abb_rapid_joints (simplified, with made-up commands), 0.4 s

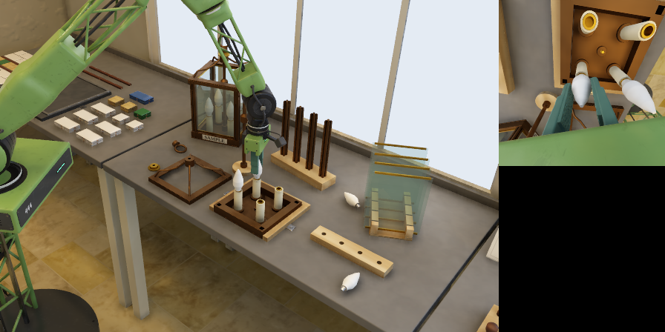R joints -20 44 111 0 26 31, 765 255 109, 0 0 -100, -19 -98 0, 30. Torso joints 678. Base. Camera 918 -1129 1029, -11 83 -54, 99 14 2
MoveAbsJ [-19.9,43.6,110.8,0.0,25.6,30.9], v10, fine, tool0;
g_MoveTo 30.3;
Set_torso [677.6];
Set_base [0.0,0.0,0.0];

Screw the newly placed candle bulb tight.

MoveAbsJ [-19.8,43.6,110.8,0.3,25.4,67.0], v10, fine, tool0;
g_MoveTo 25.5;
Set_base [0.1,-0.1,0.0];
